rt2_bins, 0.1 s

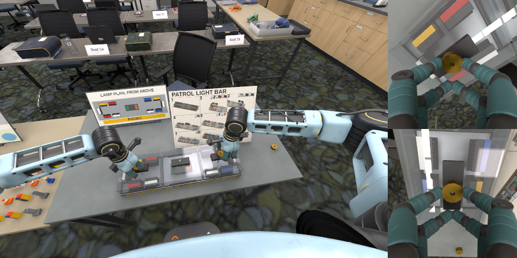R 404 -191 965, 0 0 -100, 100 6 0, 23, tips 19 -19 131, 19 20 131, -19 6 126, -19 -6 126. L 382 199 966, 0 0 -100, -60 -80 0, 22, tips 19 19 131, 19 -19 131, -19 -6 127, -19 6 127. Base. Camera 126 -11 1531, 60 -9 -79, -15 -99 0

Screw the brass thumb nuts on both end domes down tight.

0 125 130 128 128 129 84 236 128 128 128 128 128 128 128 128 128 128 128 128 131 130 128 128 128 85 238 128 128 128 128 128 128 128 128 128 128 128 128 128 128 128
